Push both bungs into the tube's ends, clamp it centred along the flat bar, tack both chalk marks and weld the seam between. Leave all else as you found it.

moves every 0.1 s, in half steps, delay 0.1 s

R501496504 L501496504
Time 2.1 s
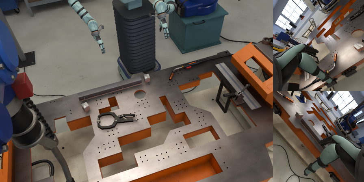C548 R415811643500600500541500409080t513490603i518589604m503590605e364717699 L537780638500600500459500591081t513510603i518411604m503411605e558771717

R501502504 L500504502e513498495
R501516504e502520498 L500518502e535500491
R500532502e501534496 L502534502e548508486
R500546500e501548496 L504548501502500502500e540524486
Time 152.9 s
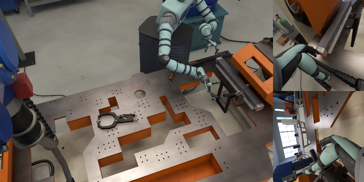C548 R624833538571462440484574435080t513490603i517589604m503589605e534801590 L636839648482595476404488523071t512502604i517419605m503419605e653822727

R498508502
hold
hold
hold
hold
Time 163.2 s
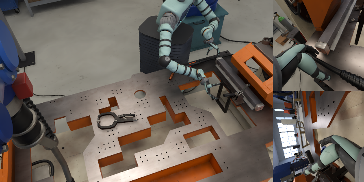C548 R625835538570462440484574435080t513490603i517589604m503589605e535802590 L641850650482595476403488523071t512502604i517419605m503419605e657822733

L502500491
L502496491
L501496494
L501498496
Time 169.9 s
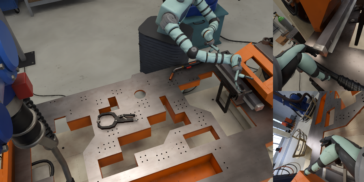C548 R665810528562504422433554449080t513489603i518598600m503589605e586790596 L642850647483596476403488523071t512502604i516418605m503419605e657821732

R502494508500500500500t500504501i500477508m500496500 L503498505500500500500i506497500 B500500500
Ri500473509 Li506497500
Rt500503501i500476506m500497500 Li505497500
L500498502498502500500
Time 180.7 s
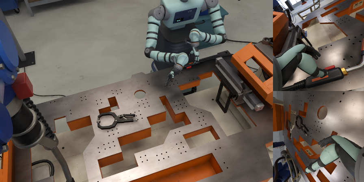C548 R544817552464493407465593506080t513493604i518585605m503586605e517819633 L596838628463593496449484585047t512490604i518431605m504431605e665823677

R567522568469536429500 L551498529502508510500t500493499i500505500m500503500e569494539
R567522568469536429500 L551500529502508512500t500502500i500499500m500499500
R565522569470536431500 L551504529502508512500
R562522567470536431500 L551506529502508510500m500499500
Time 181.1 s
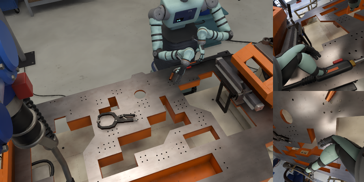C548 R558823567438501422519597486080t513493604i518585605m503586605e533830645 L607838634455589499456479587040t513486604i518434605m503433605e680822688

R562520567470536431500 L549508529502508510500
R558516564473534434500e540522549 L544510526502506510500
R534508540484522460500e501504506 L528506517501504506500
R511502514495508487500e466484462
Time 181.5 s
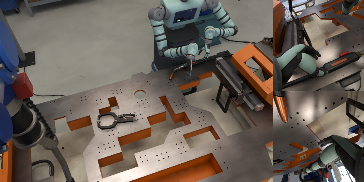C548 R570828582425521437555573459080t513493604i518585605m503586605e540835653 L617841640449586502462475589043t513488605i518433605m503432605e690821700

Re450472443
Re449466439
Re453458438
Re455452438
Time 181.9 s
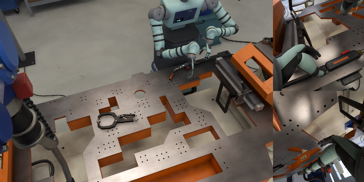C548 R571829582425522438556571457080t513493604i518585605m503586605e530828641 L617841640449586503463475589043t513489605i518433605m503432605e690821700

R496496499e459444439
Re464436440
Re467424439
Re473414438
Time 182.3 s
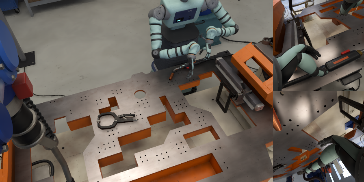C548 R571829582425522438556571457080t513493604i518585605m503586605e522815628 L617841640449586503463475589043t513489605i518433605m503432605e690821700

Re480404439
R496496501502500500500e489394443
Re500386451
Re511384461
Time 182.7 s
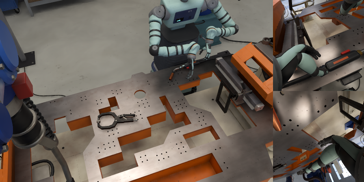C548 R571829582425521438556571457080t513493604i518585605m503586605e520793617 L617841640449586503463475589043t513489605i518433605m503432605e690821700

Re522386469
Re531392480
Rt500501500e540396488
R512496520499512484500t500507500i500494500m500494500e544426495 L509500506501502504500
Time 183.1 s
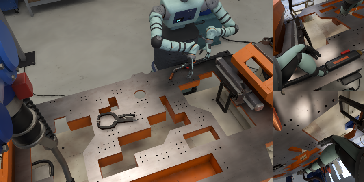C548 R571829582425521438556571457080t513493604i518585605m503586605e527768612 L617841640449586503463475589043t513489605i518433605m503432605e690821700

R535504552492526459500t500506500i500489500m500489500e541472500 L526506517501504506500
R547506574491536447500t500505500m500494500 L533508520501506506500
R547504584497540445500t500505500i500497500m500495500 L530506518501504506500
R543502585502538449500t500506500i500499500m500498500 L521504514501504506500
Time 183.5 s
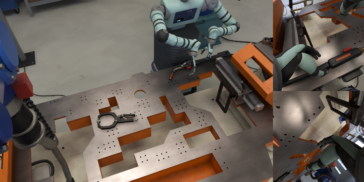C548 R578831595423542452564551442064t513500604i518575606m503577605e536764612 L622843643445583505467472590043t513489605i518433605m503432605e695818709

R541500584504538450500t500518500i500491500m500494500 L514502509
R542502586504538450500t500504500i500499500m500499500 L507500505
R542502586504538450500t500497500 L500498502500500502500
R540502586504540450500 L498498502
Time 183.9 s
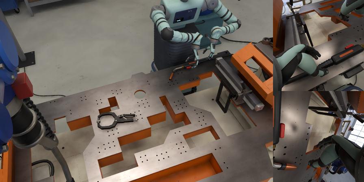C548 R588833614434571474560528425050t513510605i518571606m503574605e544761614 L625843645443582507469471590043t513489605i518433605m503432605e697817712

R540502586504540448500
R541502582505536452500
R543500573504534456500
R546496558503528465500e539508513
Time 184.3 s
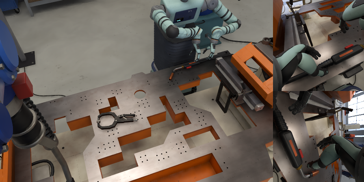C548 R598834633460591492543512411058t513504605i518574606m503575605e554759617 L625844645443582507469471590043t513489605i518433605m503432605e697817712

R550492537503518475500
R544490518501510485500
R531490504
R516492501
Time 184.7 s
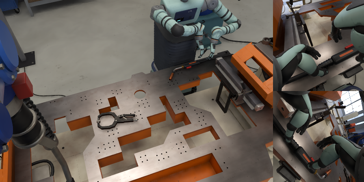C548 R609834640474596498533507406058t513504605i518574606m503575605e561759620 L625844645443582507469471590043t513489605i518433605m503432605e697817712

hold
R500496500
hold
hold
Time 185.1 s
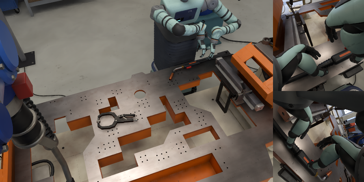C548 R611833640474597498533507406058t513504605i518574606m503575605e561759620 L625844645443582507469471590043t513489605i518433605m503432605e697817712

hold
hold
R494498501 L496498499
R494500499 L494498499
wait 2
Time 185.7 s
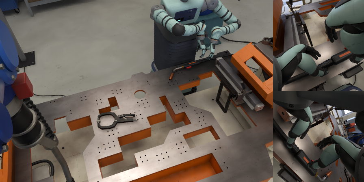C548 R610833639474597497534507406058t513504605i518574606m503575605e561759619 L625844644443582507469471590043t513489605i518433605m503432605e697818712

L500504500
L500516502
L500528502
L500538500
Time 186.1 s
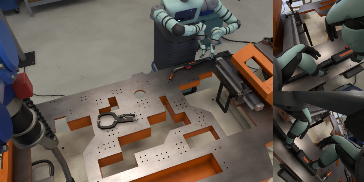C548 R610833639474597497534507406058t513504605i518574606m503575605e561759620 L625847645443582507469471590043t513489605i518433605m503432605e696819714

L500540500
L500534502500500498500
L500524502
L498514500
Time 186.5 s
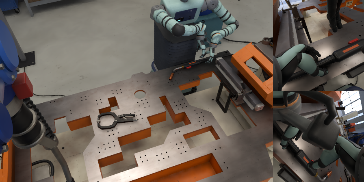C548 R610833639474597498534507406058t513504605i518574606m503575605e561759619 L625855644443582507469471590043t513489605i518433605m503432605e694822717

hold
L496502503m500499501
Lt500497500i500502500m500502501
Lt500491500i500508500m499507501
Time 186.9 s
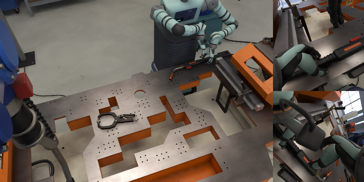C548 R610833639474597497534507406058t513504605i518574606m503575605e561760619 L625856644443582506469471591043t513489605i518433605m504434604e694822717

Lt500488500i500512500m499510501
Lt500488500i500511500m499511501
Lt500496499i500502500m500500501
Lt501484495i500509497m500504498
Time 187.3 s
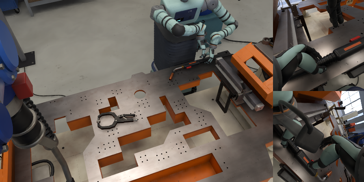C548 R610833639474597498534507406058t513504605i518574606m503575605e561759619 L625857644443582507469471590020t513477605i518444605m503445605e694823717

R496496503 Lt503472488i499518493m501507496
Lt504467484i499523491m501511495
Lt503471486i499520492m500510496
L500490500t503475490i499518494m500509497
